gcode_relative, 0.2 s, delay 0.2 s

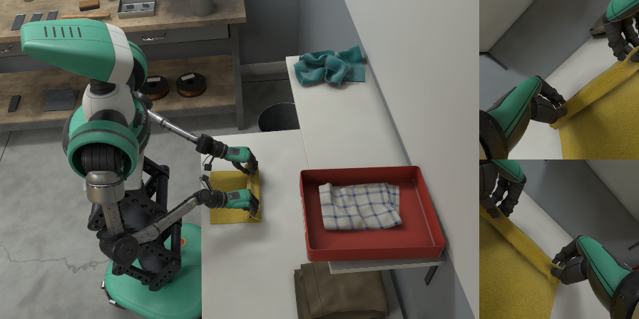R 430 -100 825, 41 2 -91, 90 17 41, 5, tips 17 34 125, 22 55 127, 3 52 126, -13 47 122, -28 49 109. L 444 74 826, 41 -5 -91, -89 18 -41, 4, tips 17 -35 125, 22 -54 127, 4 -54 127, -13 -47 122, -28 -49 109. Base. Camera 393 -1133 2241, 1 67 -74, 100 -7 -6

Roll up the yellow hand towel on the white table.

T1 G91 G1 X-9.3 Y0.5 Z-2.7 A0.0 B-2.3 C0.1 S0.0
T2 G91 G1 X-9.8 Y0.3 Z-3.8 A0.5 B-1.9 C-0.1 S0.0
